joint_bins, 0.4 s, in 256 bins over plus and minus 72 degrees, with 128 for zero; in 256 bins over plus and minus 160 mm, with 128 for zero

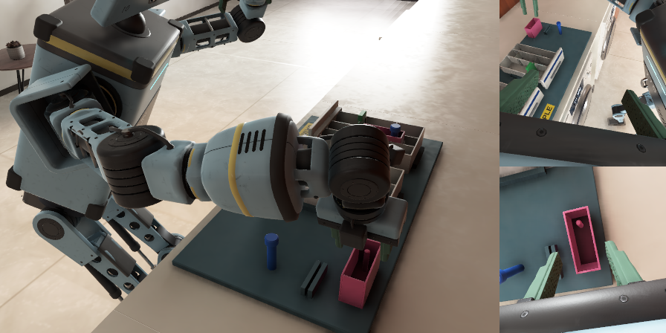R joints 133 54 -98 46 -65 93 -73, 600 -507 115, 15 35 -92, 92 -39 0, 58. L joints 112 36 -31 110 -58 87 -21, 374 91 341, -7 -84 -54, -95 21 -21, 110. Torso joints 407. Base. Camera 488 -1032 593, -9 84 -54, 100 8 -3

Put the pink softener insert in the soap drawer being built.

122 129 128 135 128 121 131 134 128 128 128 128 128 128 128 255 128 128 128 128
